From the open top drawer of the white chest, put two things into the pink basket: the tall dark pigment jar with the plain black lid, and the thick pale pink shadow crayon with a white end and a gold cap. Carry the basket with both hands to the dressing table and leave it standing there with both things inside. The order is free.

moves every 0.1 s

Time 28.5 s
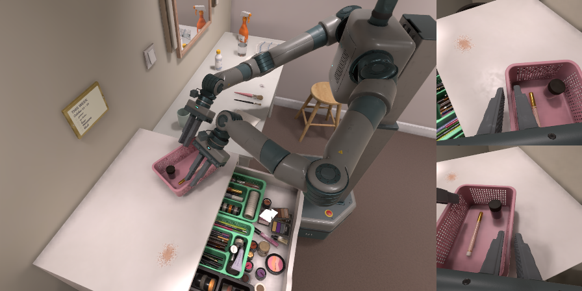C548 R464694424455569444431513571020e551660524 L474695379449578464431487571020e571638344

R503519499500500500497 L500518503500500500500
L501510502
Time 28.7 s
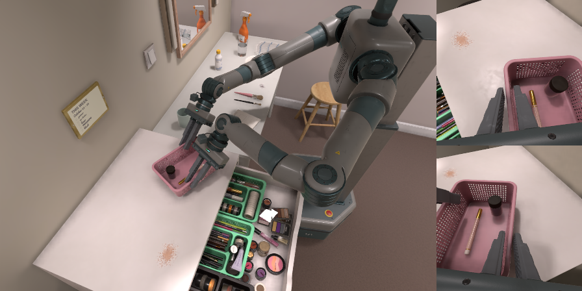C548 R464697424455569444431513571017e552661524 L474698379449578464431487571020e570640345

R503503501
hold
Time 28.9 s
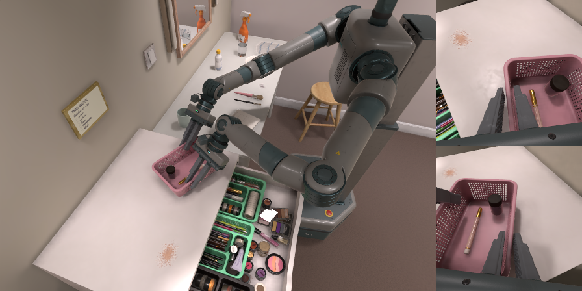C548 R464698424455569444431513571017e553662524 L474699379449578465431487571020e570640344

R501499501500500500497 L501499501500500500497
R501499501
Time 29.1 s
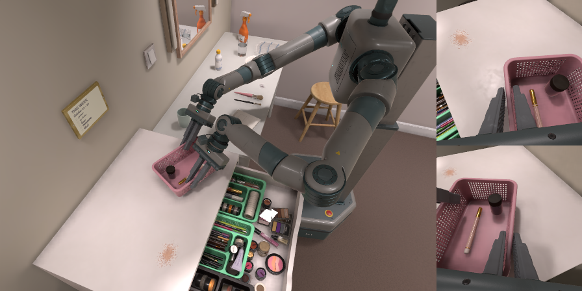C548 R464698424455569444431513571014e553662524 L474699379449578465431487571017e570640344

R501499501500500500497 L501498500500500500497
L501498500
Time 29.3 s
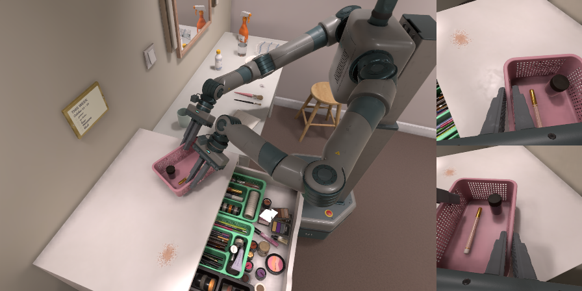C548 R464698424455569444431513571011e553662524 L474699379449578465431487571014e570640345

R502498501500500500497 L501498501500500500497
L501498501
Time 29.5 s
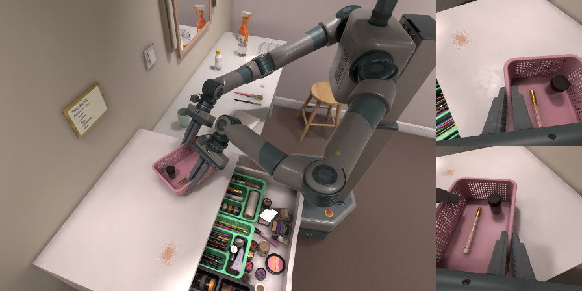C548 R464698424455569444431513571009e552662524 L474699379449578465431487571011e570640344

L501498501500500500497
hold
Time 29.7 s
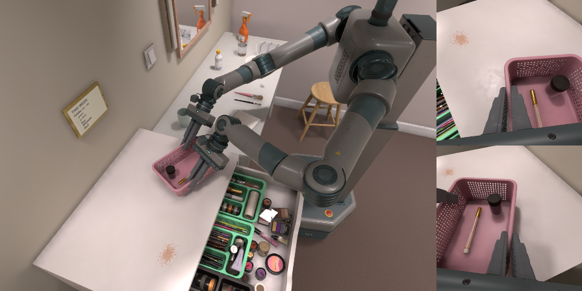C548 R464698424455569444431513571009e552662524 L474699379449578465431487571009e570640344

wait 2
R502494501 L501494502
R502490502 L501490503
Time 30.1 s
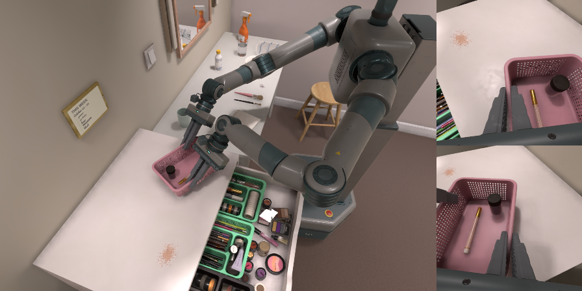C548 R464698424455569444431513571009e552662524 L474699379449578465431487571009e571640344

R503483509 L501483510
R505480518499502500500 L500480518500502501500
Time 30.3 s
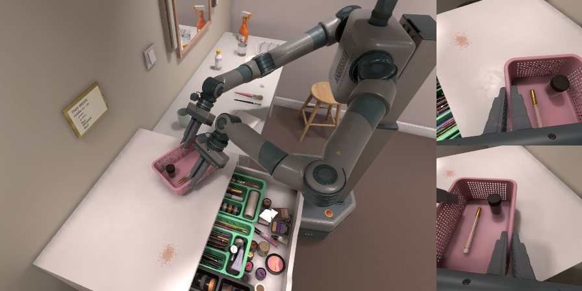C548 R464696424455570444431513572009e552661525 L474697380449578465431487571009e570640345

R507483532499504500500 L500483532500504501500
R509490544499505500500 L499490544500505500500e479501517
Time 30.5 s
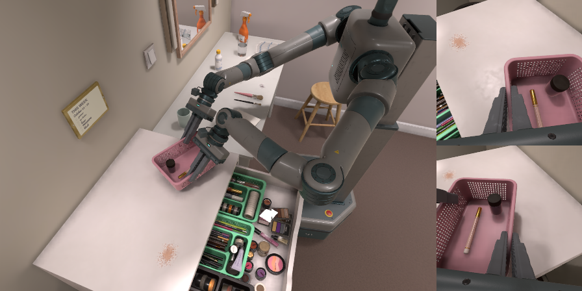C548 R465693429453569445433513573009e551662530 L474693384448578466433487573009e568639346

R510496553500506500500 L499496553500506500500
R511499555500506500500 L499497555500506500500
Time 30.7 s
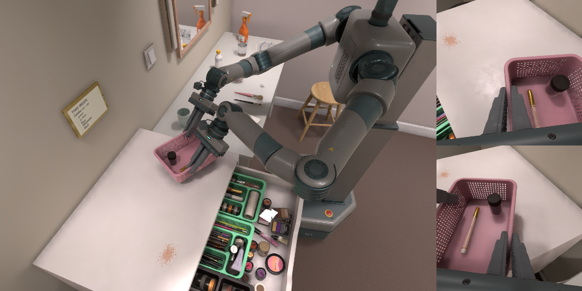C548 R466692438451569447436513576009e551666538 L473693393447578468435487575009e564640349

R512499555499506500500 L500498556500507500500
R512499555499506500500 L500498555500507500500
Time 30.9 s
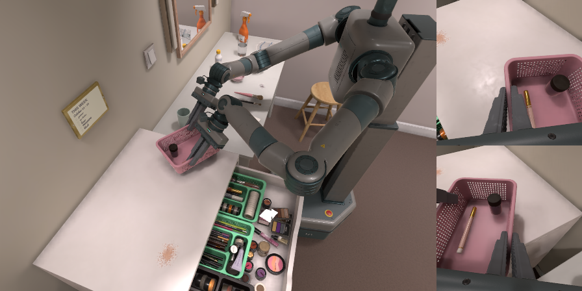C548 R467692448449569449439513578009e552669547 L473693402445578470439487578009e560641354

R512499555499506500500 L500498556501507500500
R511498555500506500500 L499498556501507500500
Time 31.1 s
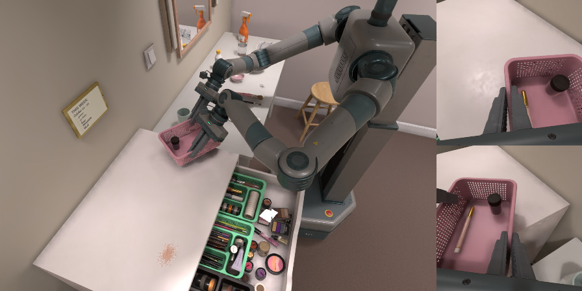C548 R469692455447569450442513580009e554672555 L473693409444578471441487580009e555643358

R511499555500506500500 L499499556501507500500e476506532
R511499555500506500500 L499499556500507500500e476504533
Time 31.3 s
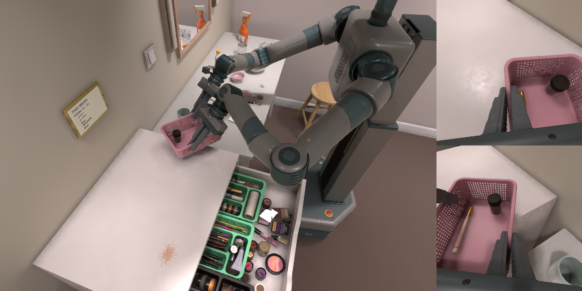C548 R470692467445569453446513583009e556674563 L472693421443578475446487583009e551644364

R511499554499506500500 L500499556500507500500e477504534
R512499554499506500500e518512537 L500499556500507500500e477505537
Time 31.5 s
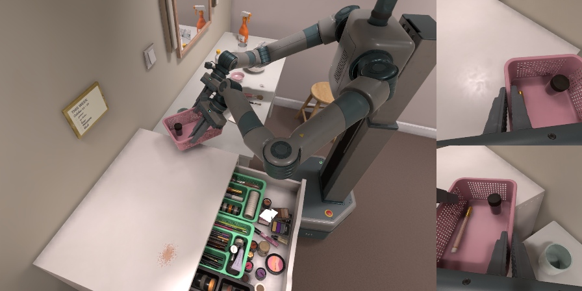C548 R472692475443569455449513585009e559676570 L472693429442578477448487585009e547644370

R511498554500506500500 L499498556501507500500e479505537
R511499554500507500500 L499498556501507500500e480505539
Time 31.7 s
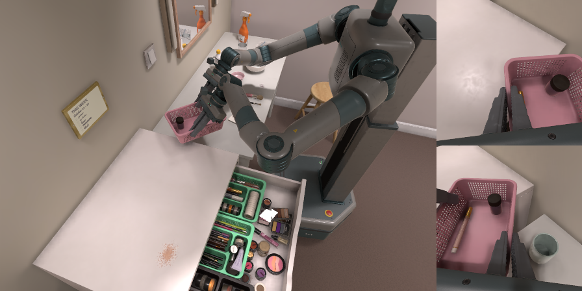C548 R474692487441569458453513587009e562678577 L471693441441578480453487587009e543645376

R511499554500507500500 L499498556501507500500e481505540
R512500554500506500500 L500499557500507500500e482505541
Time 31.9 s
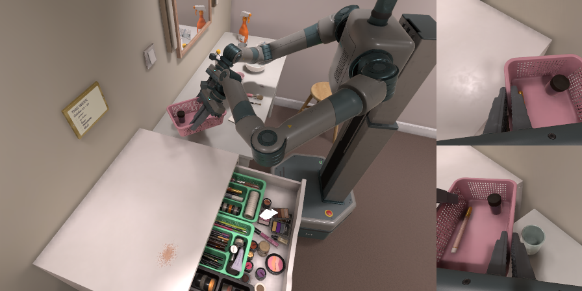C548 R475692496439569461457513590009e565679583 L471693450440578482457487589009e539646383

R511499554500506500500 L500499557500506500500e483504542
R511499554500506500500 L500498557501506501500e484501543
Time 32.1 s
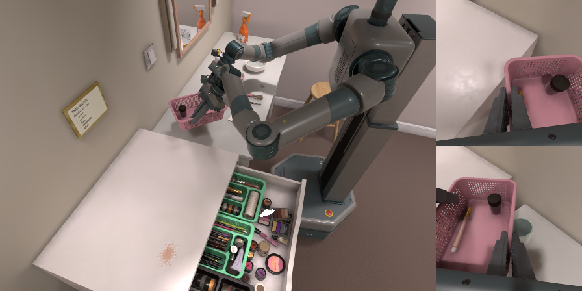C548 R477692506438569464461513591009e568679590 L470693460440578485461487591009e536647390

R511499553499506500500 L500498557501507501500e486501543
R511499553499506500500 L500498557501507500500
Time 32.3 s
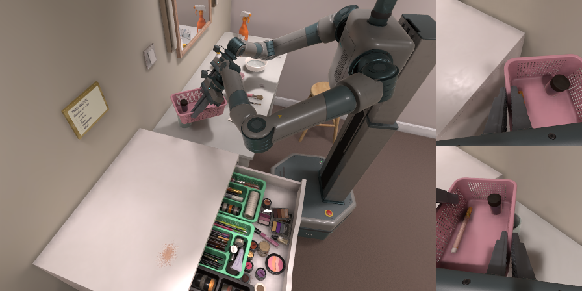C548 R478692516436569466465513593009e572680597 L470693470439578487464487593009e533646397

R511499553500507500500 L500498557500507500500
R511499552500507500500 L500499556500507500500
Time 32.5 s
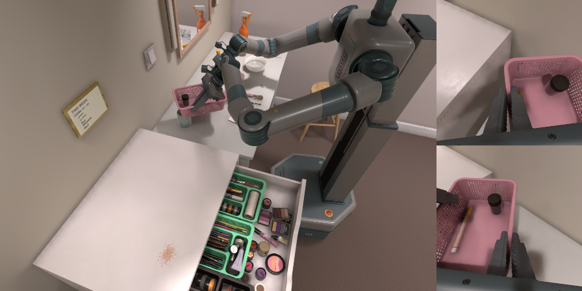C548 R480692525435569469469513594009e577680603 L469692480439578490469487594009e531647405

R511499552500506500500 L500499556501507500500
R511499552500506500500 L500499556501506500500
